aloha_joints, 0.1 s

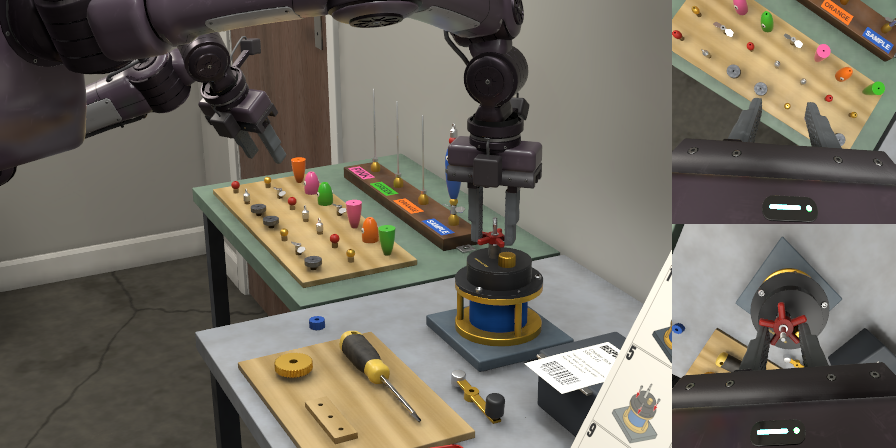R joints 111 62 -129 82 -71 12 -91, 494 -451 151, 0 0 -100, 34 -94 0, 33. L joints 23 9 -44 105 11 -92 37, 540 13 163, 52 0 -85, 4 -100 3, 49. Torso joints 780. Base. Camera -629 -1207 693, 69 63 -36, 67 -75 -4
[0.397, 0.164, -0.775, 1.831, 0.196, -1.603, 0.645, 0.45, 1.936, 1.084, -2.258, 1.436, -1.236, 0.212, -1.585, 0.30, 0.780, 0.000, 0.000, 0.000]

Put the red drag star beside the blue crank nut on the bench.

[0.396, 0.164, -0.775, 1.830, 0.196, -1.601, 0.645, 0.45, 1.934, 1.071, -2.269, 1.417, -1.227, 0.223, -2.080, 0.00, 0.781, 0.000, 0.000, 0.000]
